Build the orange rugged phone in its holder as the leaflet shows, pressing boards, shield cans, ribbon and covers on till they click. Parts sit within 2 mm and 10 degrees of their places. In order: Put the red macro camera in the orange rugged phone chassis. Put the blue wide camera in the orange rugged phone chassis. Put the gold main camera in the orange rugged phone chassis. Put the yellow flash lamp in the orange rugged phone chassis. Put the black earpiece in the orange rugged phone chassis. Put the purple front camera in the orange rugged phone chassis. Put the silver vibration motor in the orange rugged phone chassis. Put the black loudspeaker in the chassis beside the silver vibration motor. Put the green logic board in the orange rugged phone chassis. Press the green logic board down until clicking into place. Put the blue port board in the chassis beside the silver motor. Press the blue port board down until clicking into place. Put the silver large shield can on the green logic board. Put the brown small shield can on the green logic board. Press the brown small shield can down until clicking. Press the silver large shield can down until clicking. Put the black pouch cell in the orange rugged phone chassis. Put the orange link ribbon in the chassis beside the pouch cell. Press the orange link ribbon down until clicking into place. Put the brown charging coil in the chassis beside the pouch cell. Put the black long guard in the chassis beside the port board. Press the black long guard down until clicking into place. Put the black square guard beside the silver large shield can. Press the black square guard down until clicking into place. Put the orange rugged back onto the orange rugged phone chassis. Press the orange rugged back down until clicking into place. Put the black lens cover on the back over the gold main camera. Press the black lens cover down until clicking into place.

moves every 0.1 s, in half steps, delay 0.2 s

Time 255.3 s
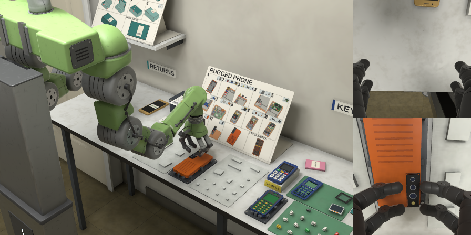C530 R515759625500600500424500565027t519478630i518521630m482521630r482479631e474703560 L423728704500600500576500435126t518574647i518426647m482426647r482574647e396677633

R488482466
R486476465496500502500
R487476464494500503500
R487476464e494488483 Le501502501
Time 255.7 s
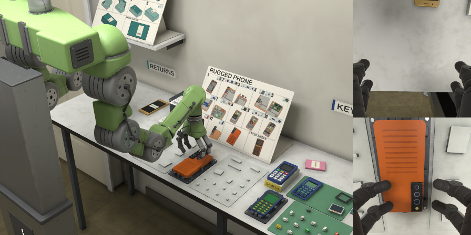C530 R513757620498600499424500565061t519462639i518539639m482539639r482461639e472704556 L423728704500600500576500435126t518574647i518426647m482426647r482574647e396677633

R487476464497500503500
R487476464496500504500t500499500
R487478464
R487476464494500503500
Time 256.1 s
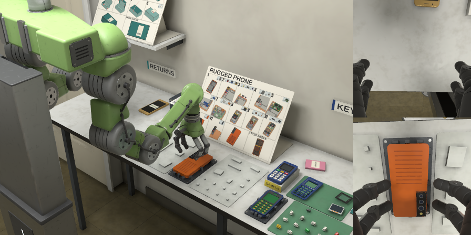C530 R510751613497600496424500565062t519462640i518539640m482539640r482461640e470703551 L423728704500600500576500435126t518574647i518426647m482426647r482574647e396677633

R487478464
R489480468497500503500
R491482475497500503500
R494488480
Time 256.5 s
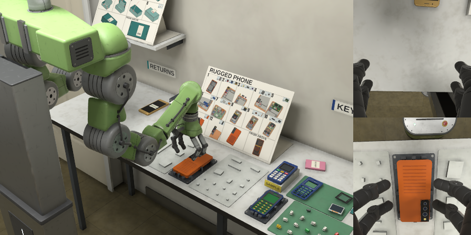C530 R507747606495600494424500565063t519461640i518539640m482539640r482461640e468701547 L423728704500600500576500435126t518574647i518426647m482426647r482574647e396677633

R495492487
R498496493
R498498496
R500498497499500501500
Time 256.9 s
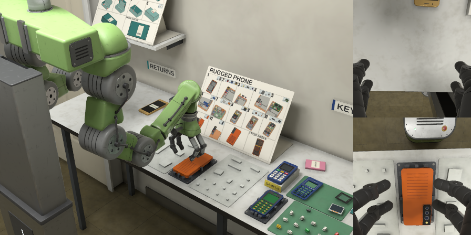C530 R506744602494600493424500565063t519461640i518539640m482539640r482461640e466699545 L423728704500600500576500435126t518574647i518426647m482426647r482574647e396677633

hold
hold
hold
hold
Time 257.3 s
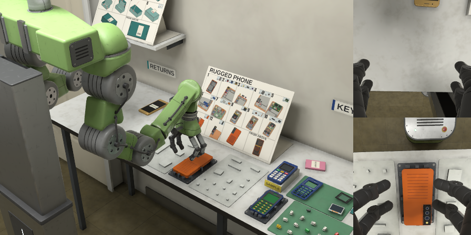C530 R506744601493599492424500565063t519461640i518539640m482539640r482461640e467699545 L423728704500600500576500435126t518574647i518426647m482426647r482574647e396677633

hold
hold
hold
hold
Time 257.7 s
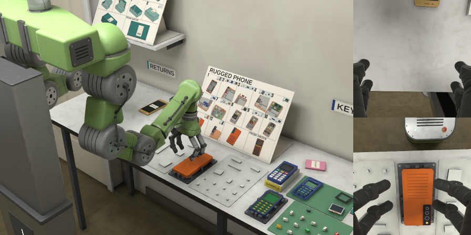C530 R506744601493599492424500565063t519461640i518539640m482539640r482461640e467699545 L423728704500600500576500435126t518574647i518426647m482426647r482574647e396677633

hold
hold
hold
hold
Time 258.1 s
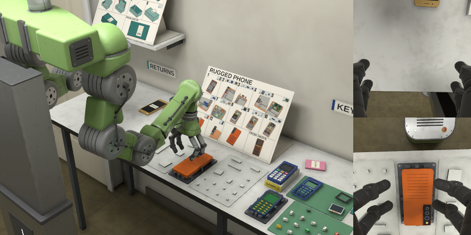C530 R506744601493599492424500565063t519461640i518539640m482539640r482461640e467699545 L423728704500600500576500435126t518574647i518426647m482426647r482574647e396677633

done
